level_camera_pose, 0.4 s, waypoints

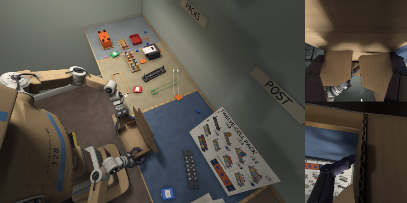R -29 989 185, 67 66 35, -50 6 86, 23, tips 0 -7 145, 0 33 146. L -143 1001 364, 32 61 -72, 90 4 43, 126, tips 0 75 145, 0 -76 145. Base. Camera 1869, 3 86 50, 100 -3 0
R493747296567566535450506586023t500500500i500500500 L464750341532561428590504543126t500500500i500500500 B500500500

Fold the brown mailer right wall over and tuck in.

R493747296567566535449506586009t500527484i500476500 L465750341532561428590505544122t500499501i500509504
